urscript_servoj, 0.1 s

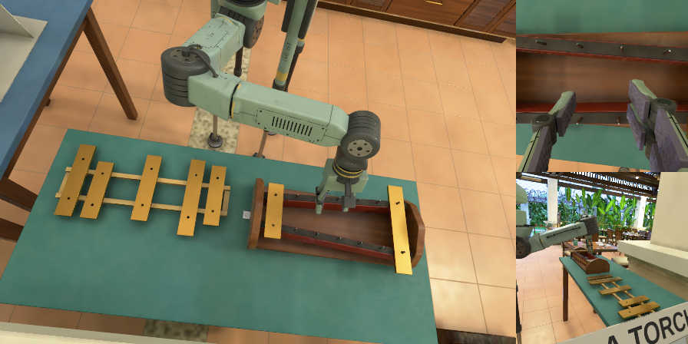R joints 2 109 -83 96 -82 84 80, 600 436 929, 17 21 -96, 31 -94 -14, 54. Torso joints 585. Base. Camera 906 266 1592, -41 -5 -91, -39 91 13
servoj([0.0268, 1.9051, -1.4514, 1.6796, -1.4239, 1.4604, 1.3884])
rq_move(139)
set_torso([0.585])
set_base([0.000, 0.000, 0.0000])

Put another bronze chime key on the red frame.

servoj([0.1692, 1.8875, -1.3995, 1.8007, -1.4504, 1.4873, 1.3669])
set_torso([0.584])
set_base([0.000, 0.000, 0.0001])
